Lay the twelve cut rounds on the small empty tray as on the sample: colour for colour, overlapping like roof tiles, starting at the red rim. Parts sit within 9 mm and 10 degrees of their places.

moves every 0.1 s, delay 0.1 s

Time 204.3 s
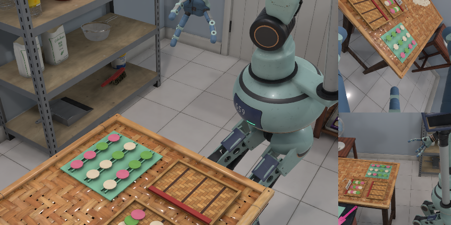C535 R511634545472552419404487525142t500418647i571541647m429541647e586551553

hold
B499497500
B497490500
B496483500
B495478500
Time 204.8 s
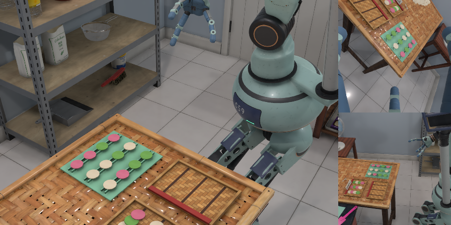C535 R511634547472552419404487525142t500418647i571541647m429541647e585551555

B495480500
B496487500
hold
hold
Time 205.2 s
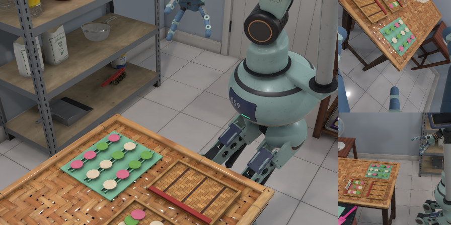C535 R508634555472552419404488525142t500418647i571541647m429541647e583551563

hold
hold
hold
hold
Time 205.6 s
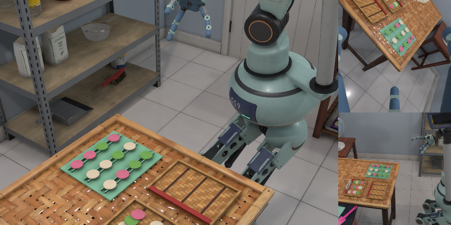C535 R509634554472552419404487525142t500418647i571541647m429541647e583551562

hold
R499501499501499496500t500509500i492495500m508495500
R498503497502499492500t500512500i490494500m510494500
R496505495503499488500t500511500i490495500m510495500
R495505494504498485500t500508499i491495499m509495499
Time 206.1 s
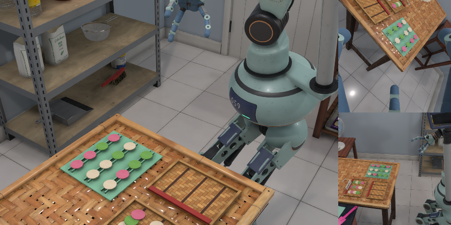C535 R508635553476555420403493524132t500426647i564537647m436537647e582551564

R494505494505498484500t500506500i497498500m503498500
R493506494506499484500t500505500i497498500m503498500
R492507493508500484500t500498501i495497501m505497501
R490506492509500485500t500509501i480489500m520489500
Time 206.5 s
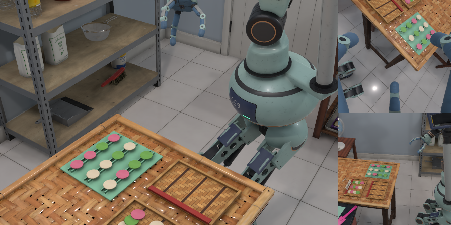C535 R506638551492564424404515522115t500435647i557533647m443533647e577550568

R489506491509501487500t500501500i496498500m504498500
R487506490510502487500t500515499i485491499m515491499
R486506488512503488500t500497499i510506499m490506499
R483506486513504489500
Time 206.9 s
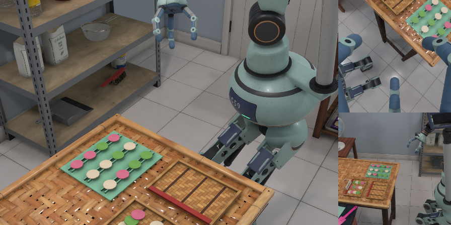C535 R502641547507575434409532527095t500440647i546527647m454527647e571550572

R481505482513505491500
R480505479514506492500
R478505475514507494500
R477504471514508496500
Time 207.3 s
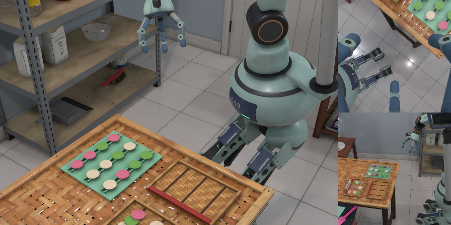C535 R494644540515585450417538540110t500436647i554532647m446532647e562551573

R475502464513510499500
R475501458512511501500
R477499454511511503500
R479498452508511505500
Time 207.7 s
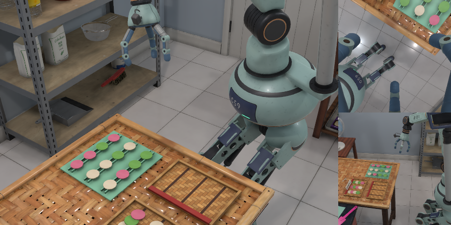C535 R484645525513593467425531558111t500436647i555532647m445532647e553554569

R483496452505511506500
R487495450503511506500
R490493450502511507500
R493492451500510507500
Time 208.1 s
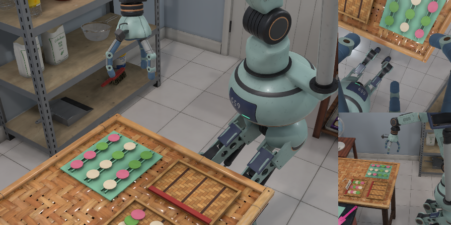C535 R476644504501597475433519572111t500436647i555532647m445532647e546557562

R496491451498509506500
R498491450497509506500
R501490449495509506500
R504489450494509506500
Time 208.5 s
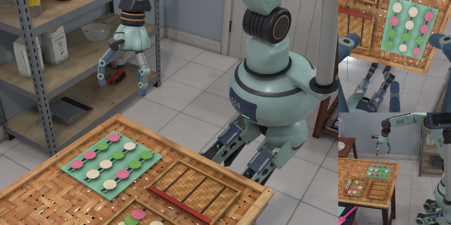C535 R473640482489596476443514581111t500436647i555532647m445532647e543561554

R507488452494508506500
R509487452493507505500
R512486453492507504500
R513486455492507504500
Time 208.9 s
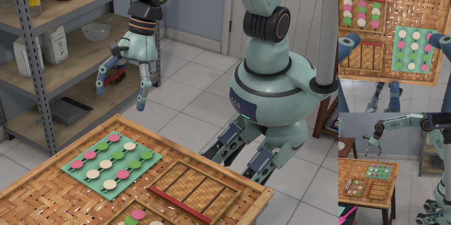C535 R476635461478593470452517586111t500436647i555532647m445532647e543564546

R511489466493505503500
R508493478495503501500
R503497491
R501499498
